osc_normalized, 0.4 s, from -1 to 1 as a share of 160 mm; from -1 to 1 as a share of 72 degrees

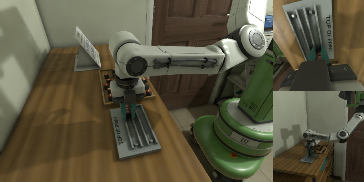R 820 251 39, 0 0 -100, 100 7 0, 19. Base. Camera 863 634 412, -15 -79 -59, -98 18 0

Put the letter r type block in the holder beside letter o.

[0.002, 0.003, -0.001, 0.000, 0.000, 0.000, 0.28, 0.000, 0.000, 0.000]
